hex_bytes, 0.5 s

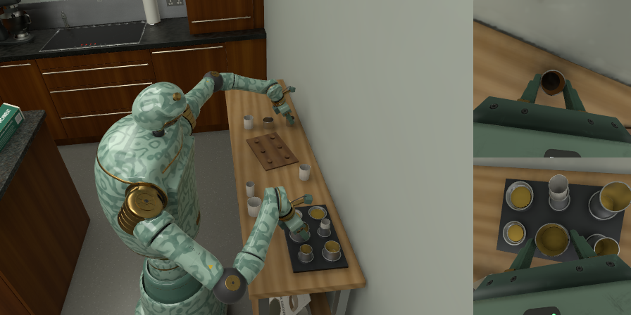R 158 975 829, 42 89 19, 42 0 -91, 69. L 209 990 1556, 43 90 11, 24 0 -97, 44. Base. Camera 1028, -4 62 79, 100 6 0

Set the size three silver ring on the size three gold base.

9208654E97CD7DD8796028C2A394B17AE80086AB10800800800
